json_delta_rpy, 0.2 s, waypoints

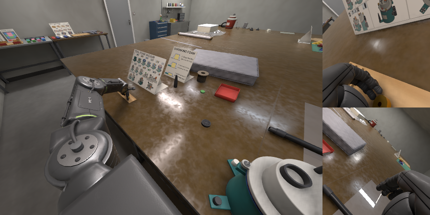R 547 -344 423, 25 5 -97, 94 20 26, 81, tips 13 -10 103, 18 89 104, 3 90 105, -11 90 102, -24 88 86. L 421 751 22, 0 0 -100, -50 -87 0, 36, tips 13 -15 104, 20 -64 105, 5 -63 105, -8 -34 56, -18 -33 50. Base. Head 45 43. Camera 112 59 567, 52 51 -68, 70 -71 0

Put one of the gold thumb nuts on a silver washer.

{"right": {"position": {"x": 0.1, "y": -0.3, "z": -0.1}, "rotation": {"roll": 0.1, "pitch": 0.0, "yaw": 0.0}, "thumb": {"thumb_x": 0.0, "thumb_y": 0.1, "thumb_z": 0.0}, "middle": {"middle_x": 0.0, "middle_y": -0.1, "middle_z": 0.0}, "ring": {"ring_x": 0.0, "ring_y": -0.1, "ring_z": 0.0}}, "left": {"position": {"x": 0.4, "y": -0.2, "z": -0.2}, "grip": 0.37, "thumb": {"thumb_x": 0.0, "thumb_y": -5.0, "thumb_z": 0.0}, "index": {"index_x": 0.0, "index_y": 5.0, "index_z": 0.0}, "middle": {"middle_x": 0.0, "middle_y": 5.0, "middle_z": 0.0}, "ring": {"ring_x": 0.0, "ring_y": 0.0, "ring_z": 0.2}, "little": {"little_x": 0.3, "little_y": -0.5, "little_z": -0.3}}, "base": {"forward": -0.1, "left": 0.0, "turn_left": 0.0}, "head": {"pan": -0.1, "tilt": 0.0}}
